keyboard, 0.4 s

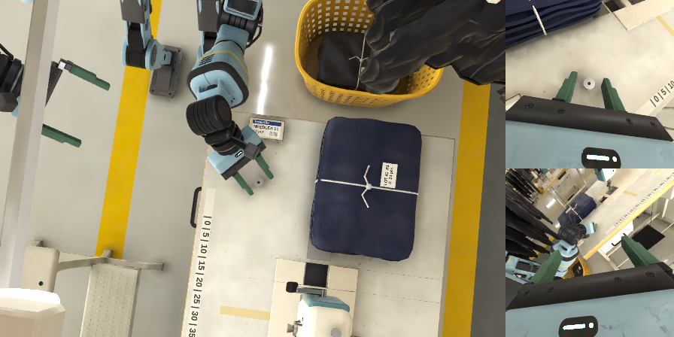R -310 1036 232, 83 45 -34, -50 30 -81, 110. L 2 1269 129, 47 67 -57, -78 1 -63, 46. Camera 1286, -1 99 12, 100 1 0

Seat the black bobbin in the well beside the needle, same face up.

L> x34
